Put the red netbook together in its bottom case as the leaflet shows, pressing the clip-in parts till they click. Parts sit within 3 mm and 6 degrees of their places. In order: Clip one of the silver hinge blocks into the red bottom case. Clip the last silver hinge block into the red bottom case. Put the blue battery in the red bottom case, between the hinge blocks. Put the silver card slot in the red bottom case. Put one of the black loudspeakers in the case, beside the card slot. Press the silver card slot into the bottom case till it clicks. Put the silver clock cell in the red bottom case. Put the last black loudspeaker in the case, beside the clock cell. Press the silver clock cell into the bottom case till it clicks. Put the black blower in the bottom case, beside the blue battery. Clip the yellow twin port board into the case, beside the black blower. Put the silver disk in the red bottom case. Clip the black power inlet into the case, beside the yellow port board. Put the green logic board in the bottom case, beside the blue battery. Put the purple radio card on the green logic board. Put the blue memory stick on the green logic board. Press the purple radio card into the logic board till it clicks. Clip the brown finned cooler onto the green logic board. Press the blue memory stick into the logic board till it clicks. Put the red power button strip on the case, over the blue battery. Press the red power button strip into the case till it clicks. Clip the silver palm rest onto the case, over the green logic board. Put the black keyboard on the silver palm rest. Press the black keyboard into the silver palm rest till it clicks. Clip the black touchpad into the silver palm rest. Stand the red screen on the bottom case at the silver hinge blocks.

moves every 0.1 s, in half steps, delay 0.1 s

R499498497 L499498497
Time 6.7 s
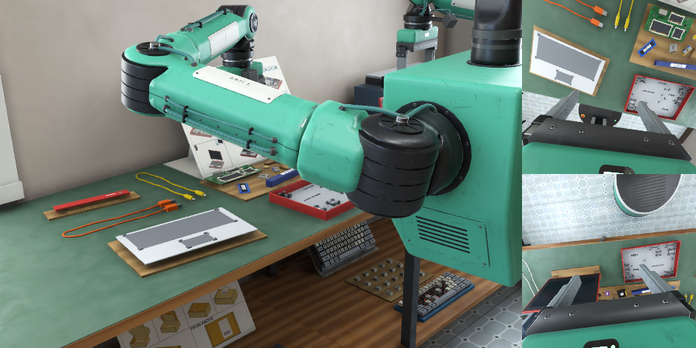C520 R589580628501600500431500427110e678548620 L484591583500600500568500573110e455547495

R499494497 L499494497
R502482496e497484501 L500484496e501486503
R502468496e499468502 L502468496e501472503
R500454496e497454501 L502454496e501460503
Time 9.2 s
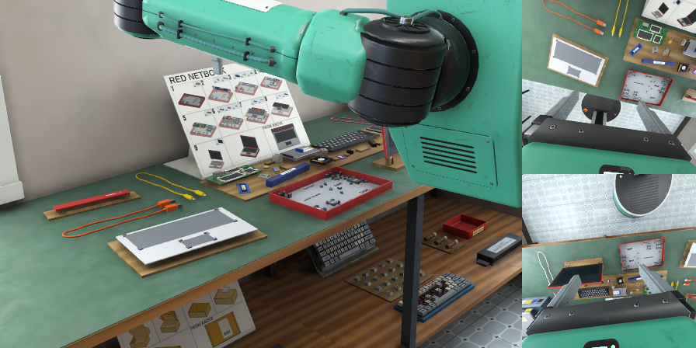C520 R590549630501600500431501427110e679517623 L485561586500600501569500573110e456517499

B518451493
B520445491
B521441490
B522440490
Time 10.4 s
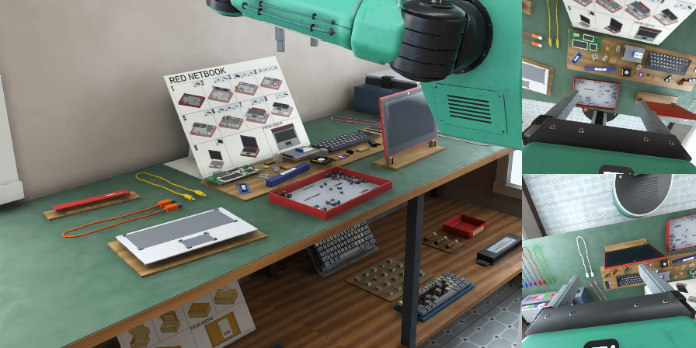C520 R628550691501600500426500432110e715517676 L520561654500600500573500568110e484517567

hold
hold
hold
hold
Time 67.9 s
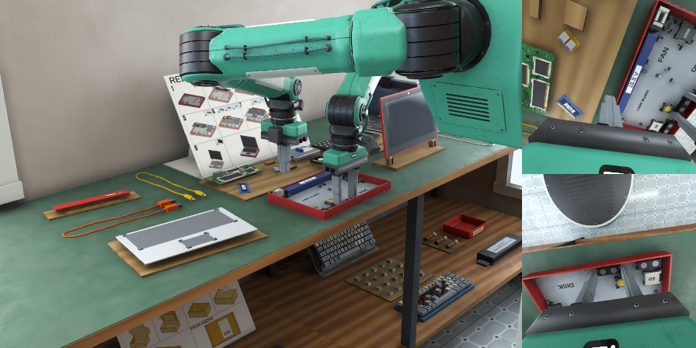C520 R542643600500600502429501429045e586544668 L509634626500600500579500439000e471547547

R503490499 L506498505500500500540
R503472499 L516500522500500500540
R505456503500504500500 L528500541499500502540
R513446509500514500500 L543500562501500503537
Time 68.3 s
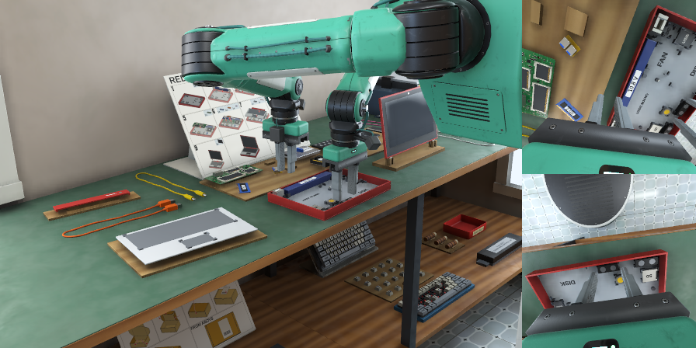C520 R542638600500600502428502430045e586540669 L512634631500600500579500439040e473548552

R527448518500532500500 L551502580
R546470532500558500500 L557502587e553512590
R561490544498578499500 L559502588e559510588
R568500548498588499500 L559502588e563514584
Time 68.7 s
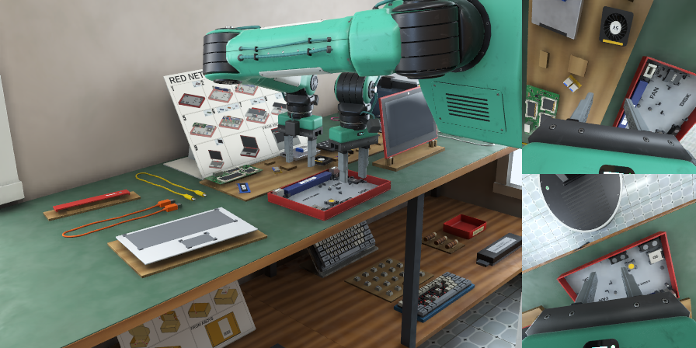C520 R549631606500600502410501456045e592536674 L521635647500600500579500439058e481550565

R568502548498590499500 L556502584e565518575
R568504548500592500500 L550500575e563516566
R568504548501592498500 L539500560e553512549
R568504548501592498500 L528500541
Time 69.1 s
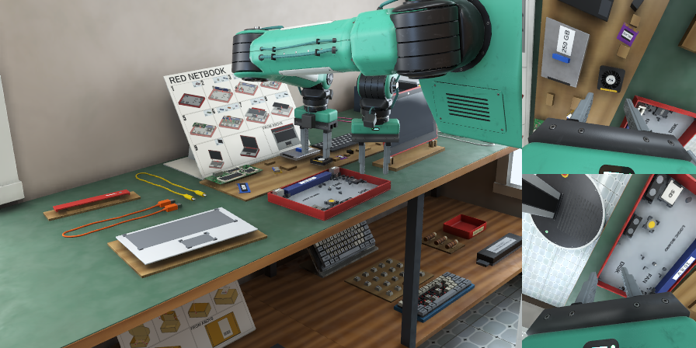C520 R565632618500600500405500530045e612539687 L533636666500600500579500439058e497553584

R566504547500592500500 L517500524
R566504547500592500500e599514535 L506498510
R562504545499588497500 L502498501
R554502539499578497500
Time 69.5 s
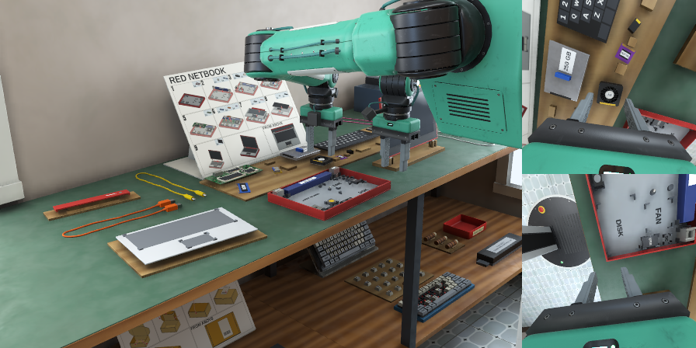C520 R579633629500600500445500583045e633543695 L535636669500600500579500439058e500554587

R545502532501564498500
R534500522502546501500
R521500513500528500500
R509500505501512498500
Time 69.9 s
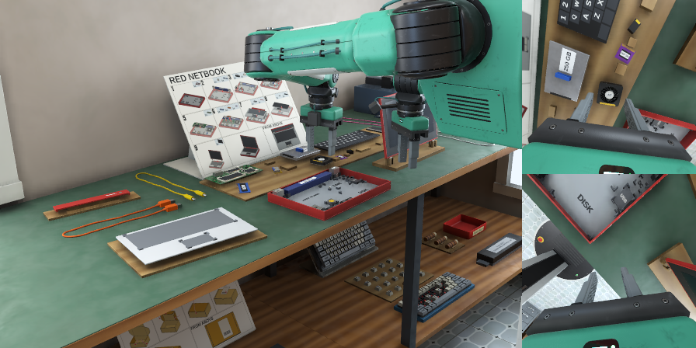C520 R587633634500600500478500598045e647546697 L536636669500600500579500439058e500554587

hold
hold
R499498497500500500500
hold
hold
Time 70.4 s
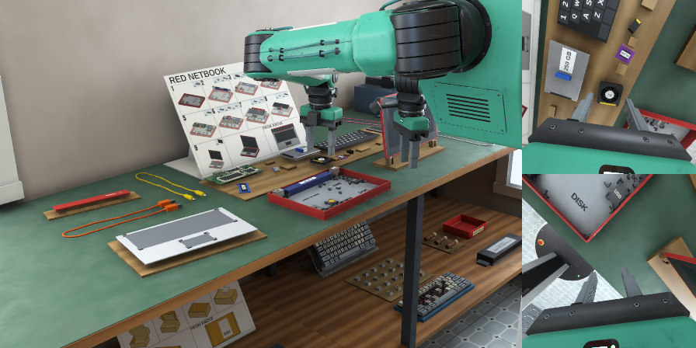C520 R587633635500600500480500598045e647546697 L535636669500600500579500439058e500554587

R500498496 L500498496
R498498495 L498498495
hold
hold
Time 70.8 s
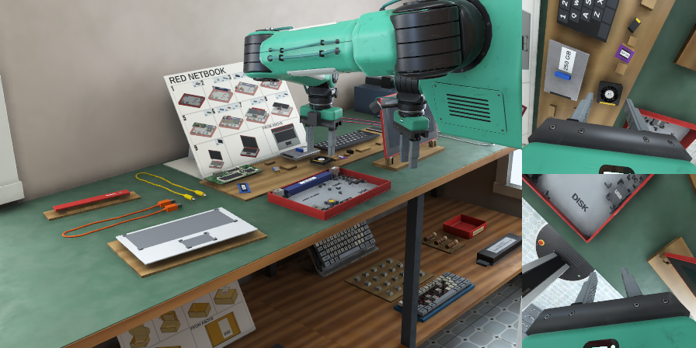C520 R587633634500600500480500598045e646546697 L535636669500600500579500439058e500554586

hold
L500508496501500498500
L498520495
L496524494
L499518497
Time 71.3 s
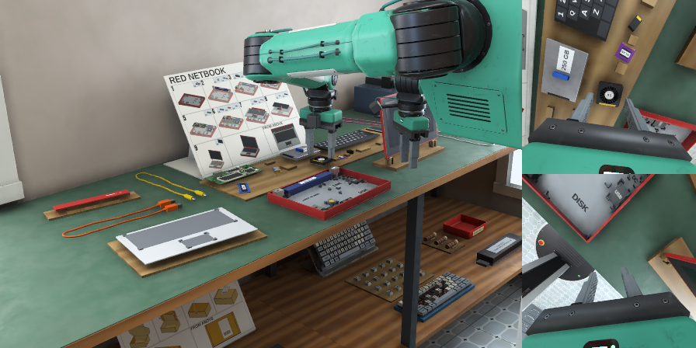C520 R587633634500600500480500598045e646546697 L535639668501600500579500439058e500556586

L501510498
hold
hold
L500496496500500500483
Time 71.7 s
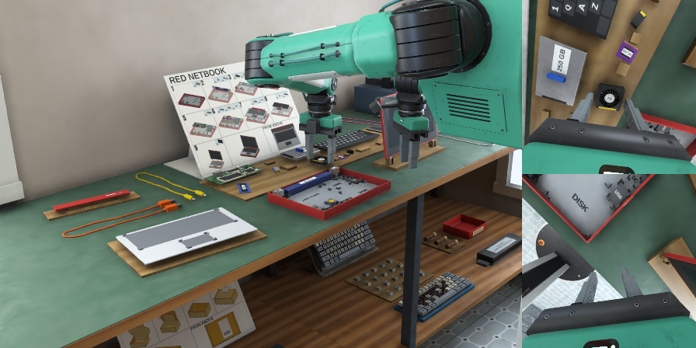C520 R587633634500600500480500598045e646546697 L535641669501600501579500439058e500557586

hold
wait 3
L499498497500500500494
hold
hold
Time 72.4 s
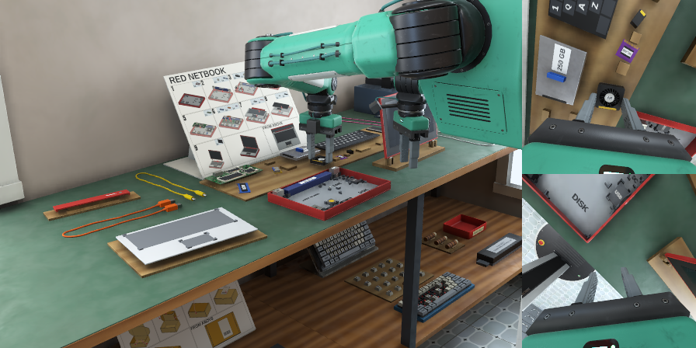C520 R587633634500600500480500598045e646546697 L535641668501600500579500439047e500557586

L501480498
L502462496
L501450489500510500500e488472494
L504452479501524498500e482468491
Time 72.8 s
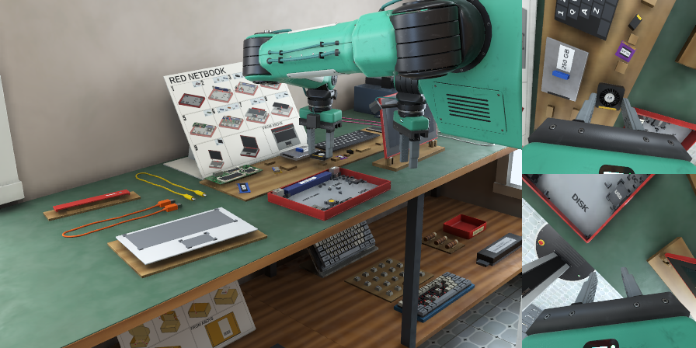C520 R587633634500600500480500598045e646546697 L535635668500600500578500437047e498553585

L506468462500548500500e477476484
L509488446500568500500e473488477
L511502438500580500500e472496472
L511508434500586500500e471496469
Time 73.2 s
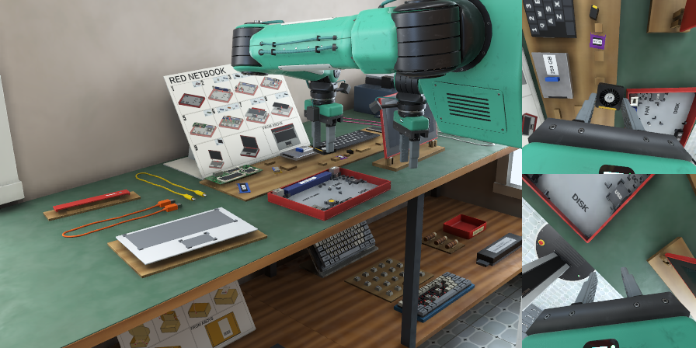C520 R587633634500600500480500598045e646546697 L537631658500600501541501409047e492549580

L509510433499588502500e472496470
L511510434497586501500e476496472
L511510434498586499500e478498473
L510510436500584500500e478494473
